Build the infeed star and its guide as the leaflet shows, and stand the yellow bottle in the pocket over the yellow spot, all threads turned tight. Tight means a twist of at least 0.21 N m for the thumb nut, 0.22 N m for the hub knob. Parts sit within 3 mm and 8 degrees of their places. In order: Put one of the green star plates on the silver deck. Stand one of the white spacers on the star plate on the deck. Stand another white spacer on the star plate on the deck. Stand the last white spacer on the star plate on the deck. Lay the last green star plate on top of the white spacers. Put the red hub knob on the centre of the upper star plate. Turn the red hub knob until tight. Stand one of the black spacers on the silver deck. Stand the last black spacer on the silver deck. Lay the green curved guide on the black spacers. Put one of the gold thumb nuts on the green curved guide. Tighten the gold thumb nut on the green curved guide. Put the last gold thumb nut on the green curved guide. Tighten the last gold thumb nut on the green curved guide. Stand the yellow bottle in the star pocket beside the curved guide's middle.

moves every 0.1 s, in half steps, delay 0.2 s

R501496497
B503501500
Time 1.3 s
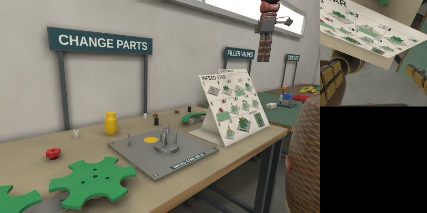C513 R617504475500600500543500590132e628377388

B509505500
B519511500
B528516500
B535520500
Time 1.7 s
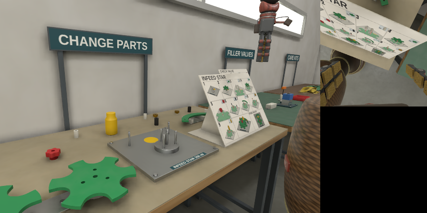C513 R615504475500600500543500590132e626377388

B540523500
B543524500
B542524499
B539522499
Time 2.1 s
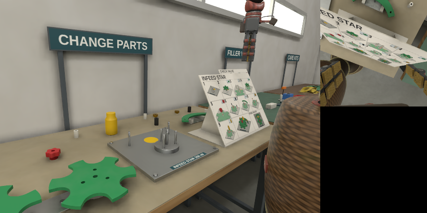C513 R597503473500600500543500590132e611376386

B534519500
B527515500
B519510500
B509505500
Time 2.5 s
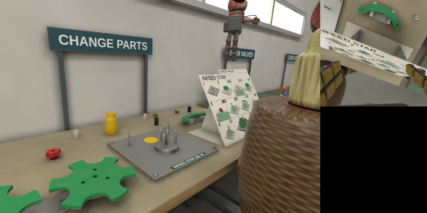C513 R580504472500600500543500590132e593377385

hold
hold
hold
hold
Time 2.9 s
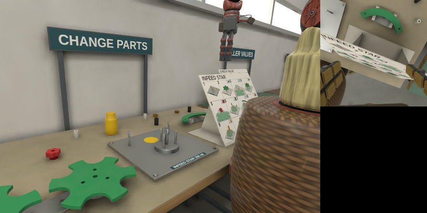C513 R576503472500600500543500590132e587376384

hold
hold
hold
hold
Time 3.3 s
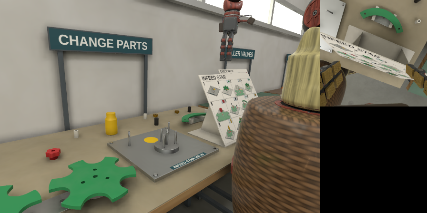C513 R576504472500600500543500590132e587377385

hold
hold
R489504471500502500500
R478512441500506500500
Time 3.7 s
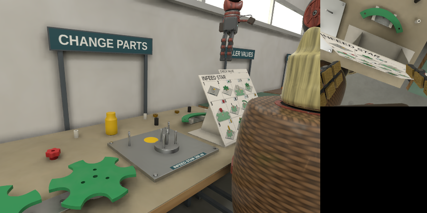C513 R576504472500600500543500590132e587377385

R465520409500508500500
R458522394500512500500
R452526384500514500500
R449530383500514500500
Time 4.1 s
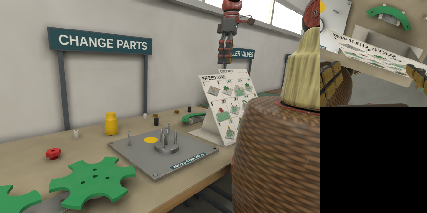C513 R571507460500600500547499588132e586375378

R444530386498514501500
R440532387498514501500
R433530391499516503500
R429532393498516504500
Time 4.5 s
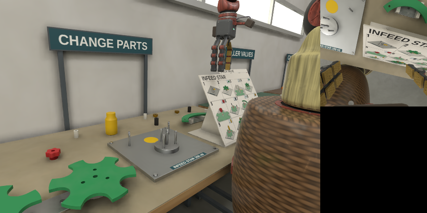C513 R560514436501600501556498583132e586374365

R425530398498518504500
R420532401497518502500
R416532406497518502500
R413532408498518504500
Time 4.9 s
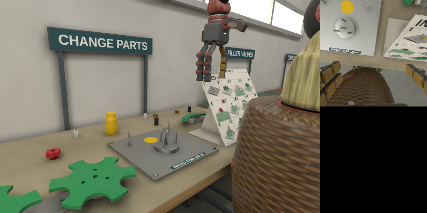C513 R544521415501600502566498575132e586374358

R409530413498518504500
R405530415498516504500
R405530418498516504500
R405532418498518504500
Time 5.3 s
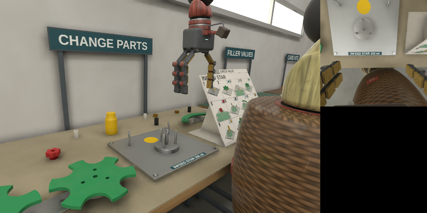C513 R526527396501600502575498566132e580375359

R405530418495518503500
R402530417495518503500
R402532417498518504500
R402532417498516504500
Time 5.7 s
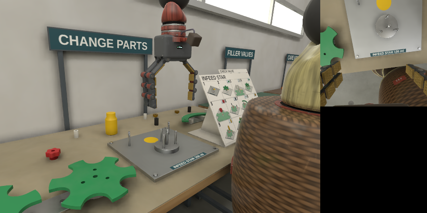C513 R506534379502600501583498556132e565379360

R405530418498516504500
R403532419498516504500
R404536421498514504500
R407542421497514502500
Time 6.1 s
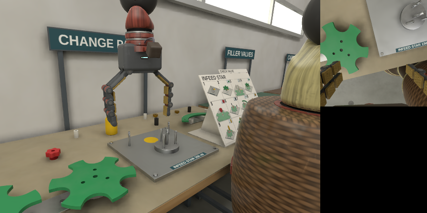C513 R488541364501600501588498547132e547385356

R418552431497512502500
R433558445498510504500
R460556466498508504500
R481546484498506504500
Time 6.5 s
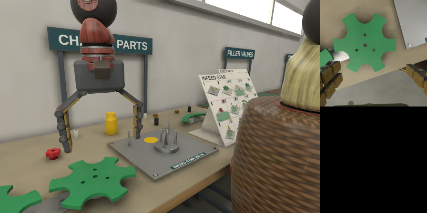C513 R470550348502600501593498538132e530395349

R495528496
hold
hold
R501496502
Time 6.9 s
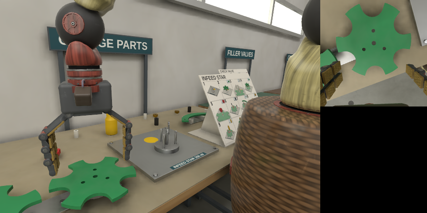C513 R464560343501600500594499534132e521402347

hold
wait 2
R504494502
hold
hold
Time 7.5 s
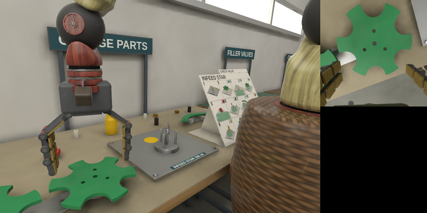C513 R464560343500600500594500534132e521402347

hold
R503508501
R502522499
R502534499
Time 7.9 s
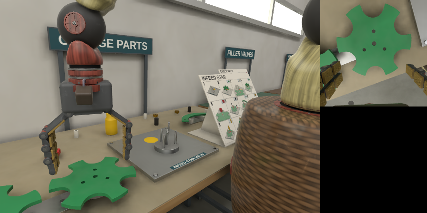C513 R464560343500600500594500534132e521402347

R500540500
R503542501
R503542501
R503534501
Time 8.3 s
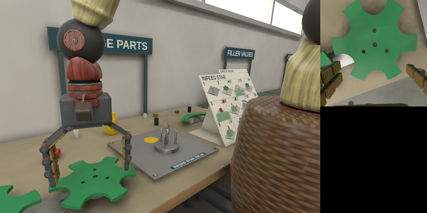C513 R464568343500600500594500534132e517407346

R503528501
R503518501
R503512501
hold
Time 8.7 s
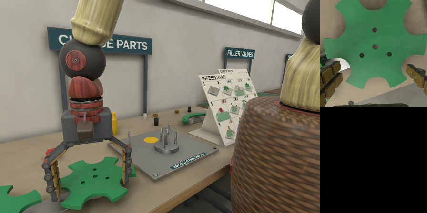C513 R464575343500600500594500534132e513412346

hold
hold
R503496501500500500476
hold
hold
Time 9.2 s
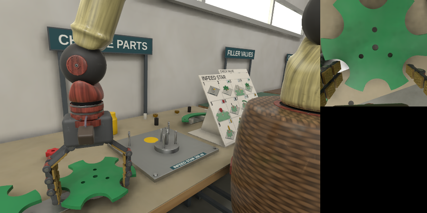C513 R464577343500600500594500534132e512414346

hold
hold
hold
hold
hold
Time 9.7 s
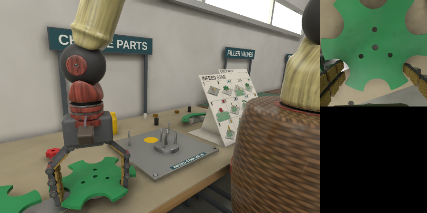C513 R464577343500600500594500534119e512414346

hold
hold
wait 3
R505470504
R512444512500496500500
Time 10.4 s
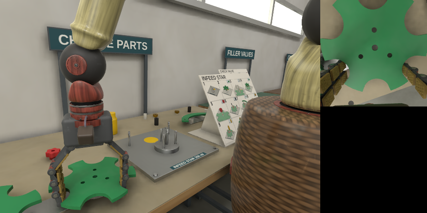C513 R464577343500600500594500534117e512414346

R532428537501492502500
R559432562500488500500
R575444580500486500500
R579458590501486497500
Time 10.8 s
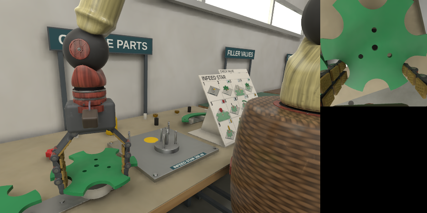C513 R465570344500600500593500536116e518407348

R583472592502484496500
R584478594502484496500
R585480593502482499500
R587478595502482499500
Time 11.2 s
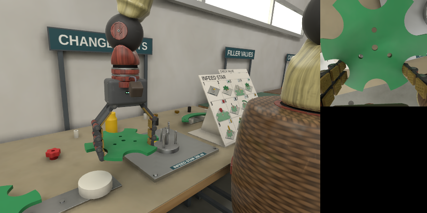C513 R482559363500600499589501546116e530397358

R587480595503484498500
R584484594503486498500
R578492588503486498500
R567500578502488499500
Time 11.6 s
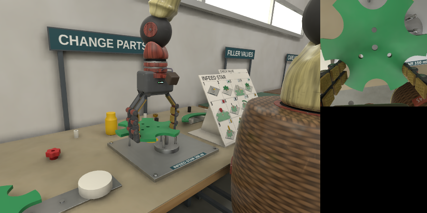C513 R499556382500600499582500557116e542392369

R549516552502492496500
R528526530503494498500
R512522512
hold
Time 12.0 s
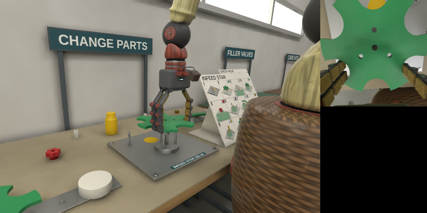C513 R512556398500600499578500563116e548391377

hold
hold
hold
hold
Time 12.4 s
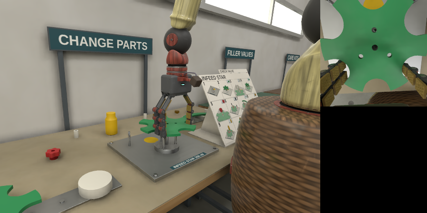C513 R513560399501600501577499564116e546393379

R501500502
R502504503
R503506505501500502500
R502506503
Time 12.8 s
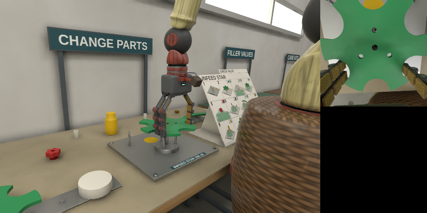C513 R513560400501600501577499564116e546393379

R503508501
R503508501
R503508501
R503506501
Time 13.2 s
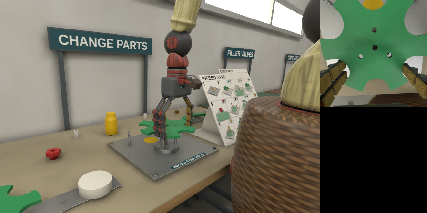C513 R513562400501600501577499564116e544395380

R503508501
R501508502
R501508502
R502508499
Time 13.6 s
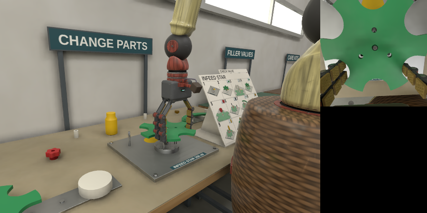C513 R514564400501600501577499564116e543396381

R502508499
R502508499
R503506501
R503506501
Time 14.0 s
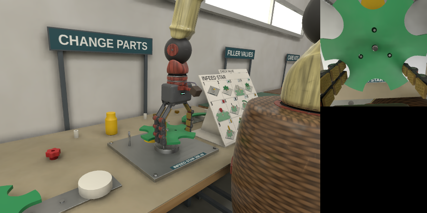C513 R514567400501600501577499564116e541398382

R503508501
R503508501
R503508501
R501508502
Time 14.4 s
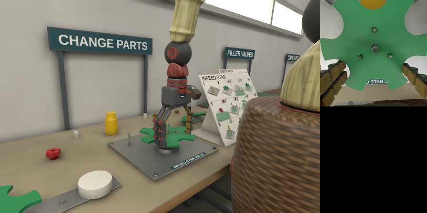C513 R514569400501600501577499564116e540400383

R500508500
R502508499
R502506499
R503508501
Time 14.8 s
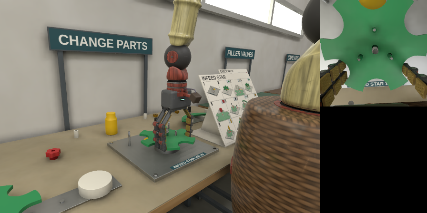C513 R514572400501600501577499564116e538402385

R503508501
R503508501
R503508501
R503508501
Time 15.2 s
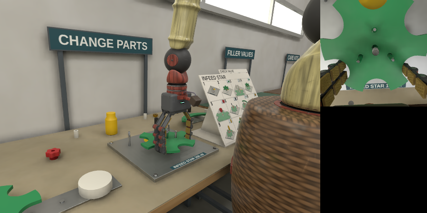C513 R514574400501600501577499564116e536404385

R500508500
R500506500
Re484506512
R503500501
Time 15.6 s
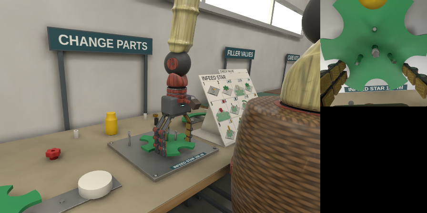C513 R514576400501600501577499564116e535406386

R503502501
hold
R503496501
hold
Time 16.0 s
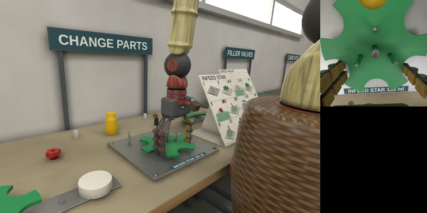C513 R514578400501600501577499564116e534406387

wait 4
R502496499500500500515
hold
hold
R501498502
hold
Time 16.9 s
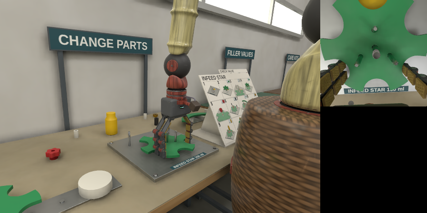C513 R514577400501600501576499564116e534406387

hold
hold
hold
hold
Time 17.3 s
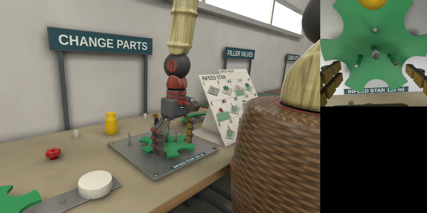C513 R513578400501600501577499564132e533406387

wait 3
R503496498
hold
R504498500
hold
hold
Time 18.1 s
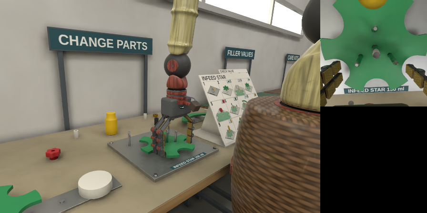C513 R514577400501600501577499564132e534406387

R502492499
R502468499
R500438500
R495406503
